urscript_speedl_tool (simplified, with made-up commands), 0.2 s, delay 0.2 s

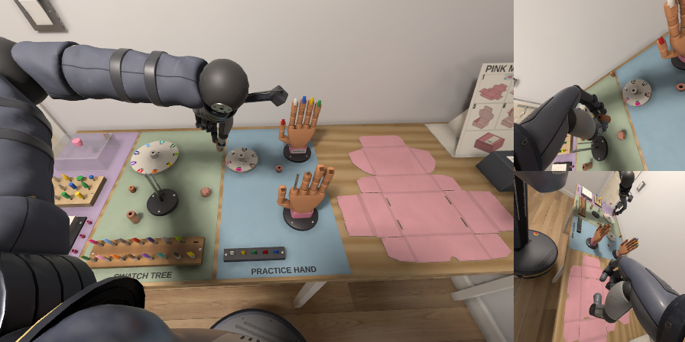R 514 275 159, 0 100 0, -92 0 40, 14, tips 17 26 106, 17 67 108, 6 43 74, -10 40 66, -21 39 60. L -92 356 395, -15 99 -4, 27 0 -96, 11, tips 15 -33 124, 24 -59 126, 6 -60 125, -10 -41 59, -21 -40 54. Base. Head 19 50. Camera 552, 0 77 64, 100 0 0

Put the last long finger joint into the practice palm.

right: speedl(in_tool([0.000, 0.000, 0.000, 0.00, 0.00, 0.00]), a=5)
right: rq_move(218)
right: set_thumb([0.000, 0.000, 0.000])
right: set_index([0.000, 0.000, 0.000])
right: set_middle([0.000, 0.000, 0.000])
right: set_ring([0.000, 0.000, 0.000])
right: set_little([0.000, 0.000, 0.000])
left: speedl(in_tool([0.196, 0.171, -0.087, 0.02, 0.01, 0.32]), a=5)
left: rq_move(255)
left: set_thumb([0.000, 0.000, 0.000])
left: set_index([0.000, 0.000, 0.000])
left: set_middle([0.000, 0.000, 0.000])
left: set_ring([0.000, 0.000, 0.000])
left: set_little([0.000, 0.000, 0.000])
set_base([0.000, 0.000, 0.00])
set_head([0.00, 0.00])
